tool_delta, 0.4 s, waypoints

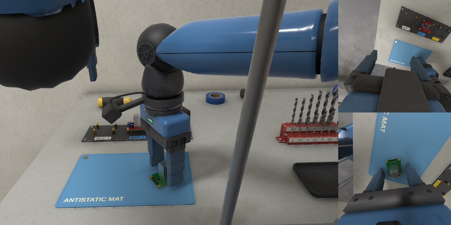R -14 304 410, 0 100 0, -51 0 86, 58. L -203 143 491, 0 100 0, 99 0 13, 94. Camera 1150, -1 42 91, 100 2 0

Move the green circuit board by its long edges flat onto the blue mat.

R500500424500500500500 L500500500
